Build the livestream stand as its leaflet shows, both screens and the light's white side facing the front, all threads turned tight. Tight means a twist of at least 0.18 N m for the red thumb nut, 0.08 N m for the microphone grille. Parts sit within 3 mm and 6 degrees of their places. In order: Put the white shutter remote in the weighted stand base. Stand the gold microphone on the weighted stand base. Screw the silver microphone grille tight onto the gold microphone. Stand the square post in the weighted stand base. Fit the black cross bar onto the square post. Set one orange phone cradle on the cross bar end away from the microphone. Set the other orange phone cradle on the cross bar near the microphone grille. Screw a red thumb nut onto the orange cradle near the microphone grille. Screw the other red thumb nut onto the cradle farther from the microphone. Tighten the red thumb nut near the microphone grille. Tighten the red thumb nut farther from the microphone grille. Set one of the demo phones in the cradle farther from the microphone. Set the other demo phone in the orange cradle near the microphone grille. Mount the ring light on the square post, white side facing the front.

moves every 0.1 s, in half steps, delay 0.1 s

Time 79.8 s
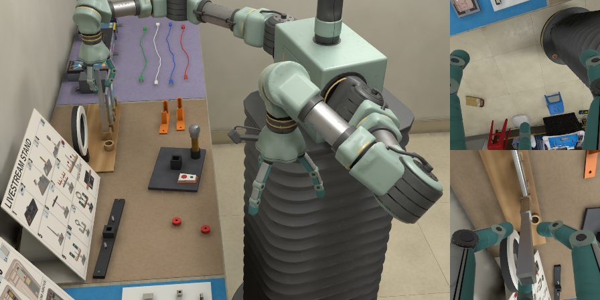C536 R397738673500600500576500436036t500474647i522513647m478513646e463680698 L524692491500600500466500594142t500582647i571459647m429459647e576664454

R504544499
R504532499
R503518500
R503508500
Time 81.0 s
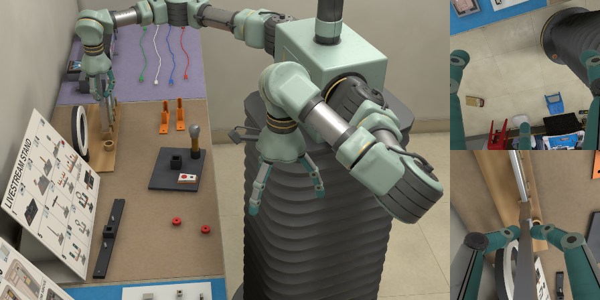C536 R397745673499600500576501436013t500485646i513508645m488507644e464684699 L525692490500600500466500594142t500582647i571459647m429459647e576664454

Rt500527483i469482475m530483476
Rt500529481i468480472m530482474
Ri468480471m530482473
Rt500528481
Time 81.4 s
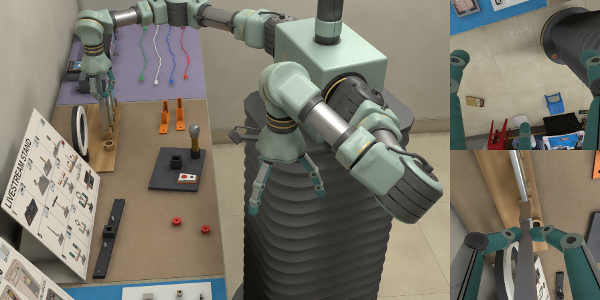C536 R397745673499600500577501436010t500487645i512508645m491506644e464684699 L525692490500600500466500594142t500582647i571459647m429459647e576664454

Ri468479471
Rm529482474
hold
R502494503
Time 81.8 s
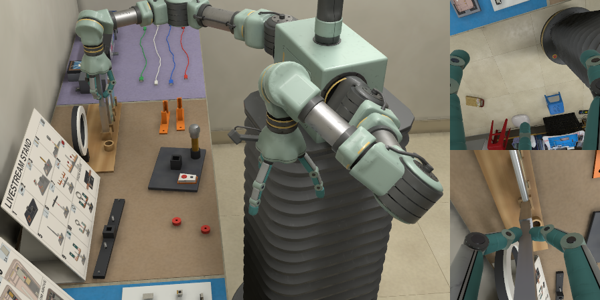C536 R397745672499600499577500436009t500487645i512508645m491505643e464684699 L525692490500600500466500594142t500582647i571459647m429459647e576664454

R502480503
R502462503
R504446502
R510434497
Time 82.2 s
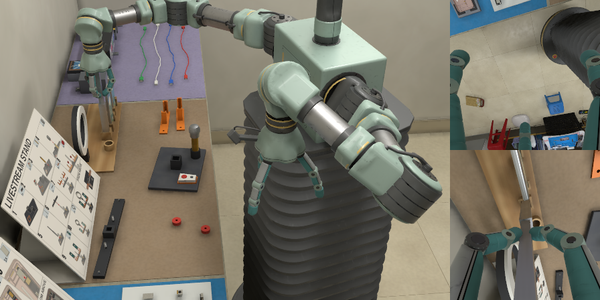C536 R397741673499600499577500436009t500488645i512508645m491505644e464682699 L524692491500600500466500594142t500582647i571459647m429459647e576664454

R522426489502502499500
R540428474502504499500
R565438454502506499500t500526483i469477471m526487477
R585456437500508500500t500525483i473475473m526489478
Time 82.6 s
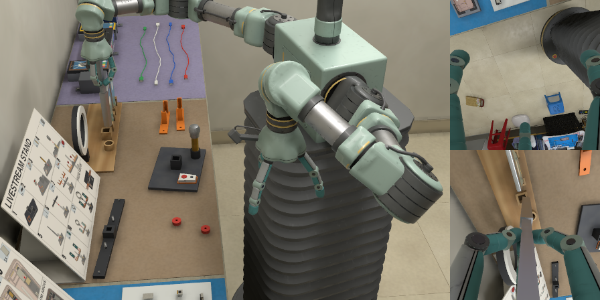C536 R402730670499600500576500434006t500489645i507511644m492501643e466677701 L525692491500600500466500594142t500582647i571459647m429459647e576664454

R598466428500508500500t500524484i477473475m526490479
R606474425500508500500t500523485i479473477m525491481
R609478423500508500500i480473477m524492481
R611482421499508498500t500522485m523493482
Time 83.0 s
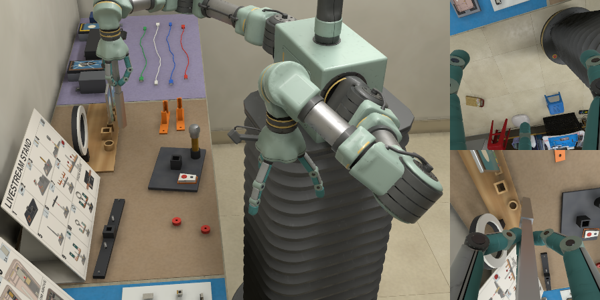C536 R418726658499600500573501431006t500489645i507511644m492501643e470676706 L524692491500600500466500594142t500582647i571459647m429459647e576664454

R611484421499510498500t500522486i481472478m523494483
R611484421499510498500
R611484421499508498500
R612488423499508498500i482471478m522495484
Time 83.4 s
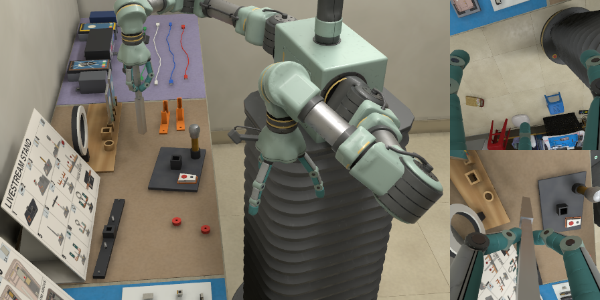C536 R436723645499600500569501427006t500488645i507510644m493502643e469677706 L524692490500600500466500594142t500582647i571459647m429459647e576664454

R610494424499508498500
R604506429500508500500
R591522438500508500500i483470478m521496485
R570538453
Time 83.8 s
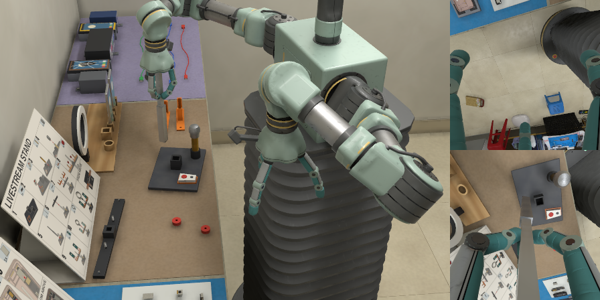C536 R453724633498600500565501424006t500488645i509510645m493503642e465679701 L525692490500600500466500594142t500582647i571459647m429459647e576664454

R542548473499504498500
R521544488t500524484i479471476
Rt500526482i474472472m517492487
Rt500527481i470473469m514490488
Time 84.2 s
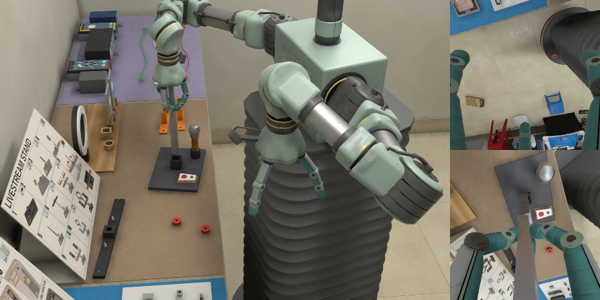C536 R458732629499600500564501423008t500487645i516504646m501506639e463683698 L524692490500600500466500594142t500582647i571459647m429459647e576664454

Rt500526482i470475471m511489490
R501498502t501525483i469477471m508490492
Rt501525483m507490493
Rt501525483m506490493
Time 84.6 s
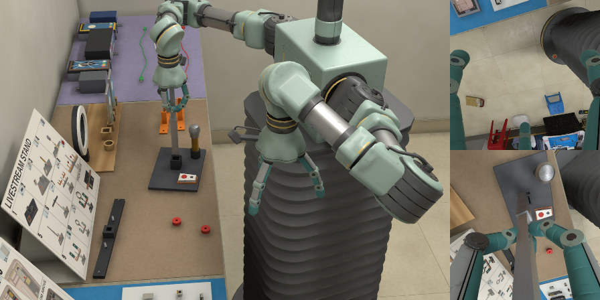C536 R458732629499600500564501423008t500488645i517503645m503505639e464683699 L525692490500600500466500594142t500582647i571459647m429459647e576664454

Rt501525483i468478471m505490494
Rt502525484i468479472m504490495
R500498503t502525483m503490495
Rt502525484m503490496
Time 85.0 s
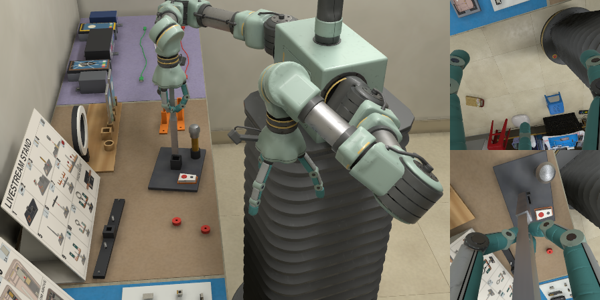C536 R458732629499600500564501423007t500488645i517503645m502505639e464684699 L525692490500600500466500594142t500582647i571459647m429459647e576664454

Rt502524484i468479472m502490496
Rt502524484i468480472m501490497
Rt503524484m500490497
Rt503524484m500490497
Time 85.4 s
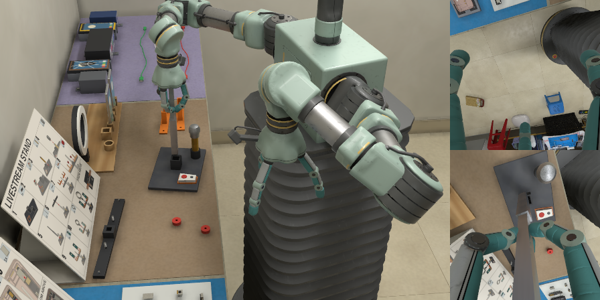C536 R458732629499600500564501423006t500488645i516504646m500504640e464684699 L525692490500600500466500594142t500582647i571459647m429459647e576664454

R503496500500502500500t503524484i469480473m500491497
R504496495500506500500t503524484i469479472
R503494490500510500500t503524484i467478469m503492496
R504494485500514500500t503526481i466476466m505492495
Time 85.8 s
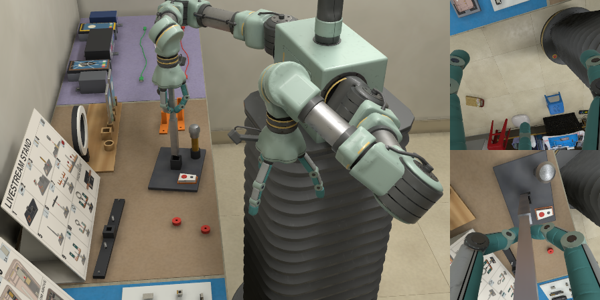C536 R458732629499600500562501422005t500488645i513507645m496502641e463684698 L525692490500600500466500594142t500582647i571459647m429459647e576664454

R504494485498516501500t503527481i466475465m506492495
R503494483498516501500t503526482i469474467m507493495
R502494486498514501500t503525482i471473468
R502494489500510500500t503525483i473473470m507494495
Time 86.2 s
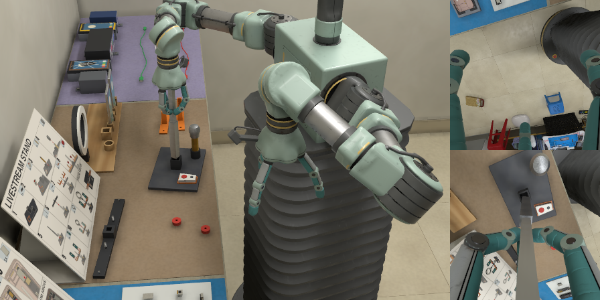C536 R458731626499600500555500416005t500488645i510509645m495501642e461684695 L525692490500600500466500594142t500582647i571459647m429459647e576664454

Rt503525483m507495496
Rt503526483i472472468
Rt503526482m506496496
Rt503525483i473472469
Rt503525483i474472470m506497496
R502496503500496500500t503525483m506497497
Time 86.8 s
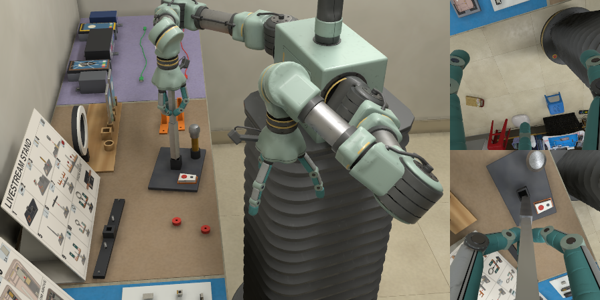C536 R458731625499600500553500415005t500488645i510508645m494501642e461684694 L525692490500600500466500594142t500582647i571459647m429459647e576664454

R503496505500488500500t503526482i473471468
R502498506500482500500t503526482
R503498508500478500500t503526482i474471469
R503498508500478500500t503525483i474471470
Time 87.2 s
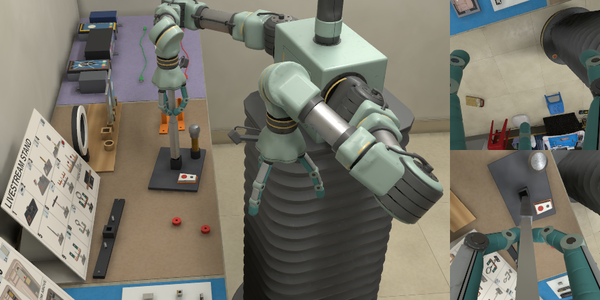C536 R458731625499600500558500419005t500488645i510508645m494502642e461684695 L525692490500600500466500594142t500582647i571459647m429459647e576664454

R503498508500476500500t503525483m506498497
R503498508500476500500t503525483
R503496508500476500500t503525483
R502496506500478500500t503525483
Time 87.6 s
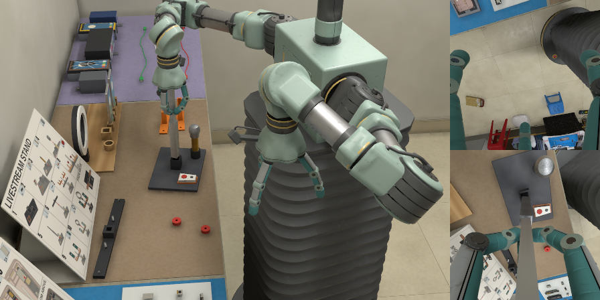C536 R458731627499600500569500427005t500488645i510508645m495502642e462683696 L525692490500600500466500594142t500582647i571459647m429459647e576664454

R502496506500478500500t503525483
R502498506500478500500t503525483
R503498508500476500500t503525483i475471470m506498497
R503498508500476500500t503525483
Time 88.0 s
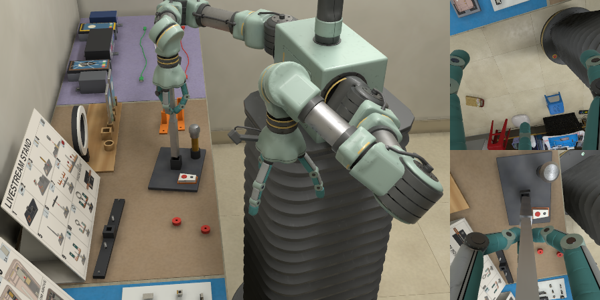C536 R458731627499600500577500437005t500488645i510508645m495502642e463682697 L525692490500600500466500594142t500582647i571459647m429459647e576664454

R503496508498476501500t503525482m506499497
R503496505498480501500t503525482
Rt503526482
Rt503527482i474470469m507498497
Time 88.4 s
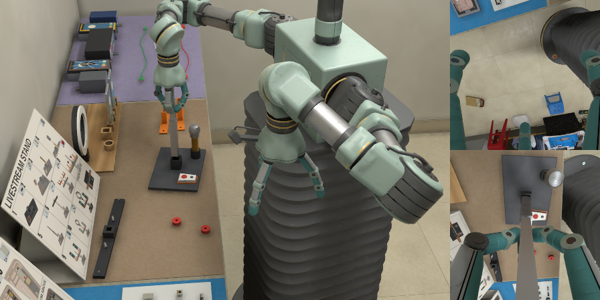C536 R458731628499600499585500447005t500488645i511508645m495502642e463682699 L525692490500600500466500594142t500582647i571459647m429459647e576664454

Rt503527481i473470468
Rt503526481
Rt503526482i474470469
Rt503526482m507499496
R504500502500502500500t503526482
R504502502t503525483i474471470m507499497
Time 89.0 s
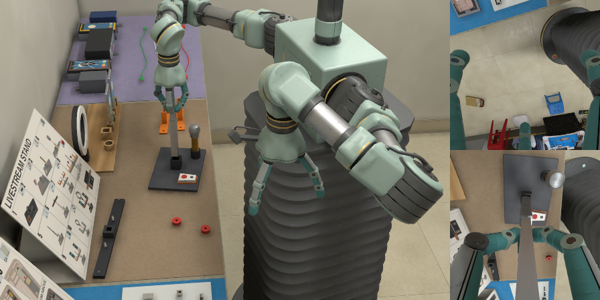C536 R459731628499600499585500448005t500488645i511508645m495502642e463682699 L525692490500600500466500594142t500582647i571459647m429459647e576664454

R503506500t503526483
R503508500500502500500t503526482i474470469
R503512500t503526482
R501516502t503525483i474471470e499500498
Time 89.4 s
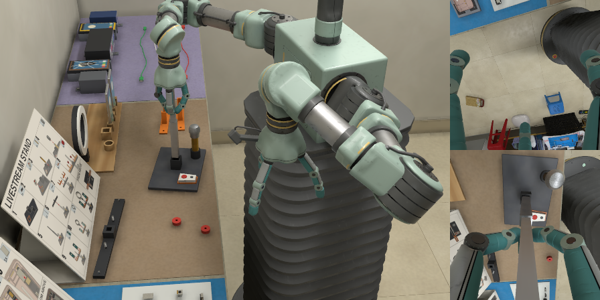C536 R459733628499600499585500447005t500488645i511508645m495503643e464683699 L525692490500600500466500594142t500582647i571459647m429459647e576664454

R501520502t503525483e500504497
R501524502t503525483i475471471
R501526502t503525483
R501528502t503525483
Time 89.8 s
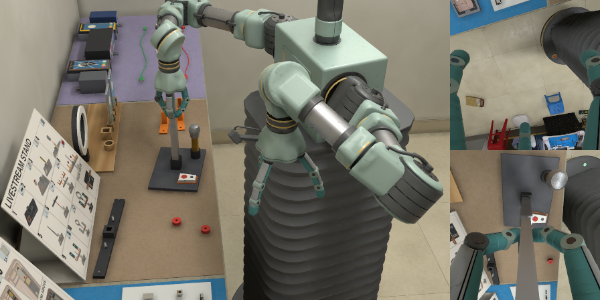C536 R459737628499600499585500447005t500488645i511508645m495503643e464684699 L525692490500600500466500594142t500582647i571459647m429459647e576663454

R501526502t503525483m506499497
R501522502t503525483
R501518502t503525483
R500514500t503525484
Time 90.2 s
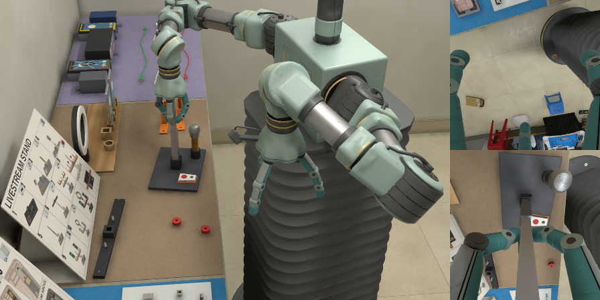C536 R458741628499600499585500447005t500488645i511509645m495503643e464686699 L525692490500600500466500594142t500582647i571459647m429459647e576663454

Rt503525484
Rt503525484
R503498500t503524484m506500497
R503498500501500502500t503524484i476471472
Rt503524484
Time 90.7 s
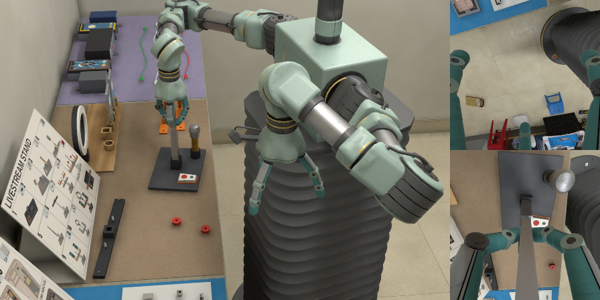C536 R458743628500600499585500447005t500488645i511508645m495503643e464687699 L525692490500600500466500594142t500582647i571459647m429459647e576663454

R501496502t503525483
R501496502t503526483
Rt501514492i485484487m503499498
Rt500499500i499500500m500499500
Rt500498500i501500500m499501500
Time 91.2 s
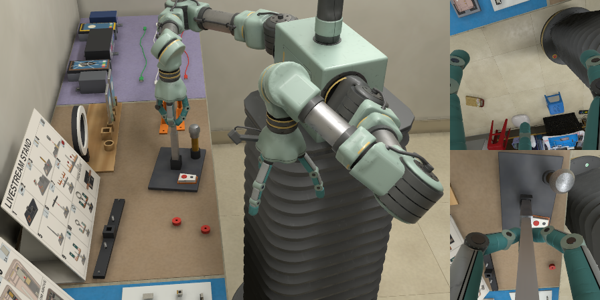C536 R458743628499600499585500447006t500488645i511509645m495504643e464687699 L525692490500600500466500594142t500582647i571459647m429459647e576663454

Rt500497500i502500500m498502500
Rt500497500i503501500m497502500
Rt500492500i508503500m490506501
Rt500491501i510504501m487507503
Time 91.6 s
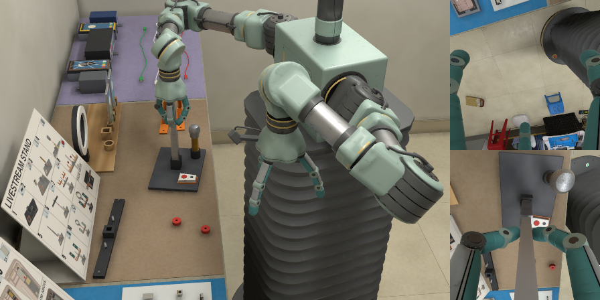C536 R458742628499600499585501447013t500483645i514511645m492505643e464687699 L525692490500600500466500594142t500582647i571459647m429459647e576663454

Ri507502501m488506503
Rt500496501
Rm496502501
hold
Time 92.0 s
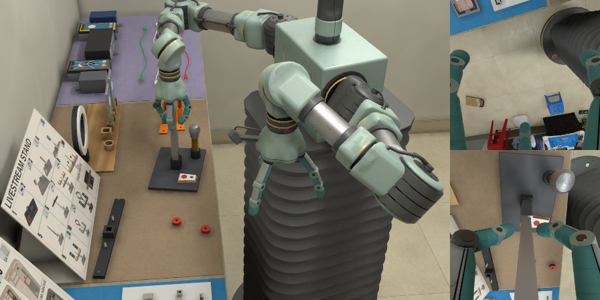C536 R458743628499600500585501447034t500475646i522513646m480512646e464687699 L525692490500600500466500594142t500582647i571459647m429459647e576663454

hold
R503482500i501500500
R503466500m499501500
R501448502
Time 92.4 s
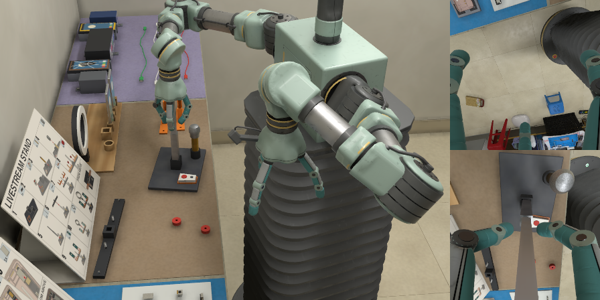C536 R458741628499600500585501447035t500475646i522513646m478513646e464686699 L525692490500600500466500594142t500582647i571459647m429459647e576663454

R501440502
R501432502
R503424500
R503416500
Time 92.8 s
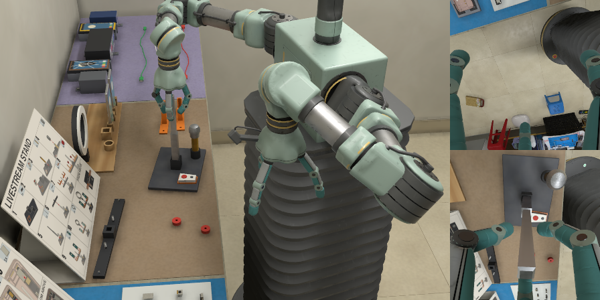C536 R458730628499600499585501447036t500475646i523513646m478513646e463681698 L525692490500600500466500594142t500582647i571459647m429459647e576663454

R503410500t500495500i504502500m496502500
R499402496500492500500t500486500i511506500m488506500
R493400483500484500500i511506500
R474418452500472500500
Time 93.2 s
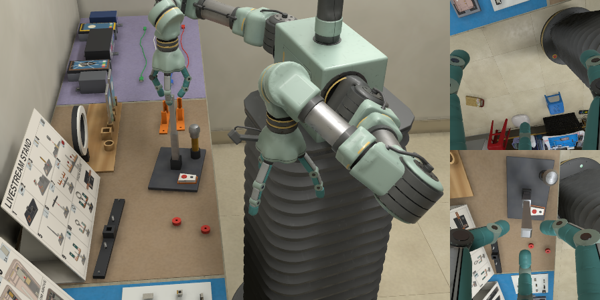C536 R458715627499600499586501450056t500463647i531518646m469518646e462672696 L525692490500600500466500594142t500582647i571459647m429459647e576663454

R456448421500462500500
R442490397502456499500
R437524387500454500500
R439552389500452500500
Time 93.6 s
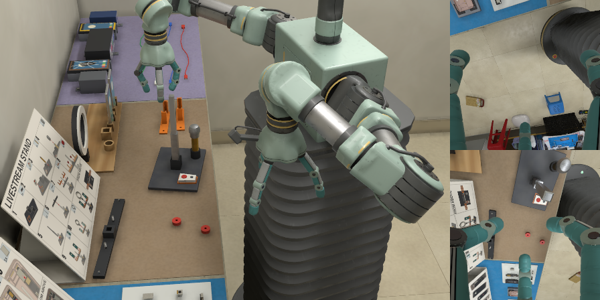C536 R450711613500600500596500471063t500461646i534520646m466519646e455667681 L525692490500600500466500594142t500582647i571459647m429459647e576663454

R441566392500452500500
R444576397501452502500
R444580400500452503500
R445584402500452503500
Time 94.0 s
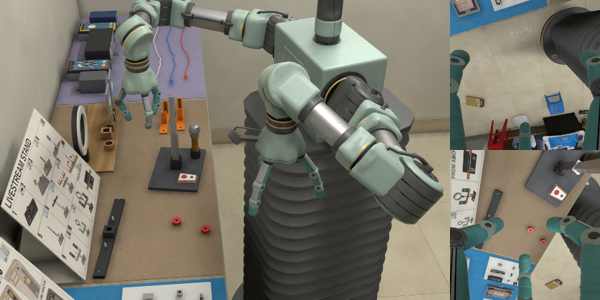C536 R440722595500600501600500497063t500461646i534520646m466519646e449671664 L525692490500600500466500594142t500582647i571459647m429459647e577663454

R445588404498452501500
R446588406498452501500
R446590406498452501500
R446590406498452501500
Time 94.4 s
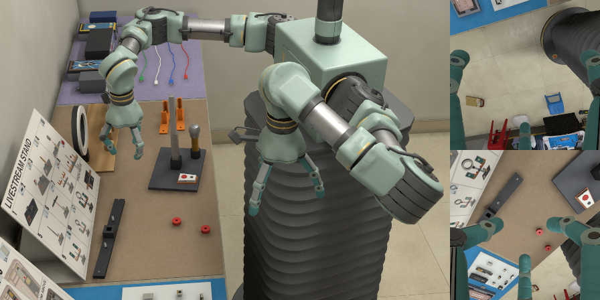C536 R431737578500600500597500525063t500461646i534520646m466519646e447678647 L525692490500600500466500594142t500582647i571459647m429459647e577663454

R447590408498452501500
R448594409498452501500
R451596414500454503500
R458600424500456503500
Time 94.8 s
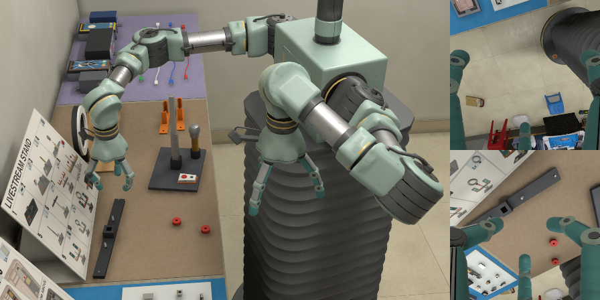C536 R422752563501600500587499550063t500461646i534520646m466519646e449686628 L525692490500600500466500594142t500582647i571459647m429459647e577663454

R466598441500458503500
R479588463498466501500
R488574484498476501500
R498546497
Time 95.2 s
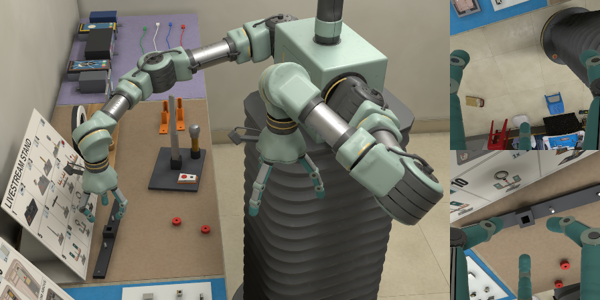C536 R417768554500600501575499567063t500461646i534520646m466519646e453695614 L525692490500600500466500594142t500582647i571459647m429459647e576663454

hold
R502506503
hold
hold
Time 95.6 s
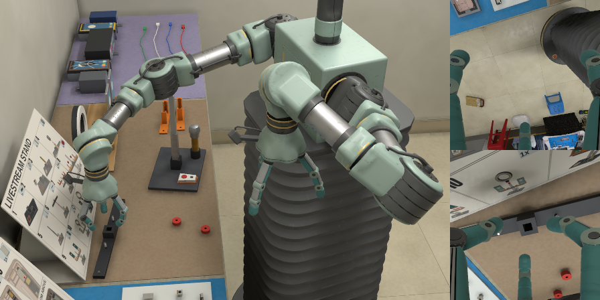C536 R417771554500600500573500568063t500461646i534520646m466519646e454697613 L525692490500600500466500594142t500582647i571459647m429459647e576663454

hold
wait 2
R503494505
hold
hold
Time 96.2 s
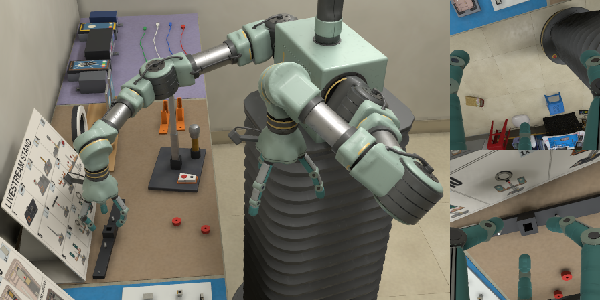C536 R417771554500600500573500568063t500461646i534520646m466519646e454697614 L525692490500600500466500594142t500582647i571459647m429459647e576663454

hold
hold
R505510504
R506522505
R506536505
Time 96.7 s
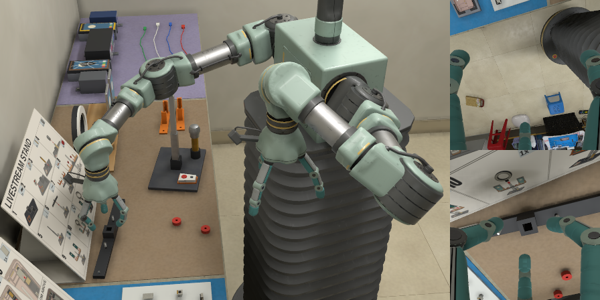C536 R418772555500600500573500568063t500461646i534520646m466519646e454698614 L525692490500600500466500594142t500582647i571459647m429459647e576663454

R503540505
R502538503
R502532503
R502518503
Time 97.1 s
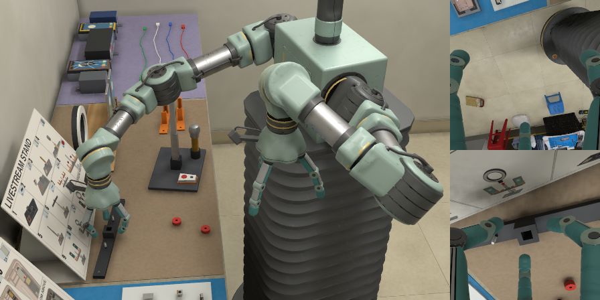C536 R418779555500600500573500568063t500461646i534520646m466519646e456702612 L525692490500600500466500594142t500582647i571459647m429459647e576663454

hold
hold
hold
Rt500508500i493496500m507497500
Rt500512500i490494500m510495500
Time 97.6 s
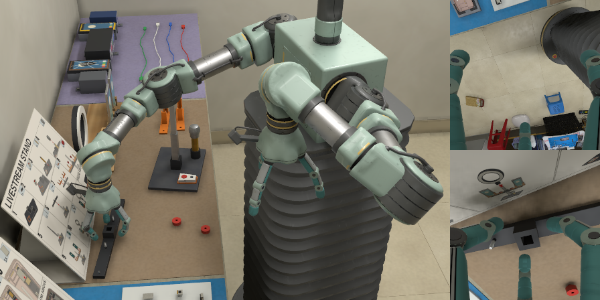C536 R418780555500600500573500568060t500462646i533519646m467519646e456703612 L525692490500600500466500594142t500582647i571459647m429459647e576663454

Rt500512500i490494500m510495500
Rt500512500i490494500m510494500
Rt500503499i496498499m503498499
R502498503t500513495i483490493m516490493
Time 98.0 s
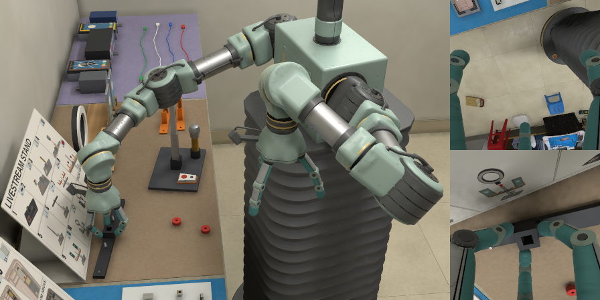C536 R418780555500600500573500568035t500476647i522513647m478513646e456703612 L525692490500600500466500594142t500582647i571459647m429459647e576663454

Rt500523488i471483482m528483483
Rt500531482i464479472m536479473
Ri466480473m535480474
Ri467480474
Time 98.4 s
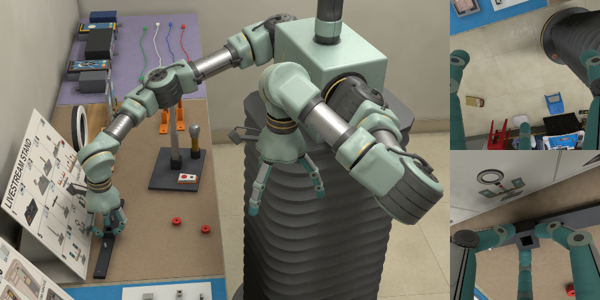C536 R418781555500600500573500568029t500478645i519511645m480512645e456703612 L525692490500600500466500594142t500582647i571459647m429459647e576663454

Rt500529483m534479474
Rt500526486i470483479m531479478
Rt500526485i468488478m533476473
Rt500523487i470491481m530476477
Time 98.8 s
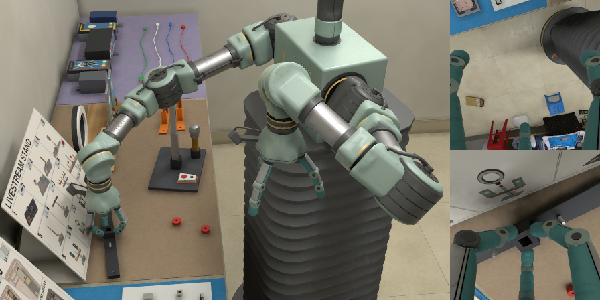C536 R418780555500600500573500568026t500480644i518505644m481515645e456703612 L525692490500600500466500594142t500582647i571459647m429459647e576663454

R503492505t500518491i475495487m524478483
R502480503t500517492i476496488m523478484
R502462503i476496488
R502442503i476496488m524478483
